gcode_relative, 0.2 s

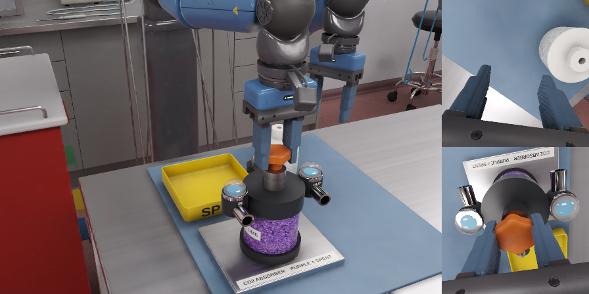R 687 -111 195, 0 0 -100, -2 -100 0, 39. L 533 107 164, 6 -10 -99, -90 -44 -2, 58. Base. Camera 1210 -449 555, -79 37 -49, 42 91 0

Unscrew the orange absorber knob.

T1 G91 G1 X0.0 Y0.0 Z0.0 A0.0 B0.0 C-1.4 S58.7
